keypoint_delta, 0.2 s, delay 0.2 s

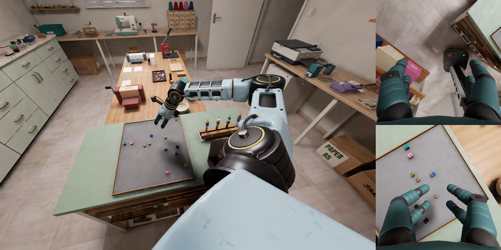R -134 487 495, -43 89 14, 32 0 95, 32, tips 19 -24 131, 19 24 131, -19 24 131, -19 -24 131. L -470 261 -136, 0 100 0, 58 0 81, 112, tips 19 66 131, 19 -66 131, -19 -66 131, -19 66 131. Base. Head -54 46. Camera 620, 0 72 69, 100 0 0

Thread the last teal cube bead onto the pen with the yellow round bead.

R368530483521505468488506465i500500500m500500500r500500500 L499500500501500499501501499
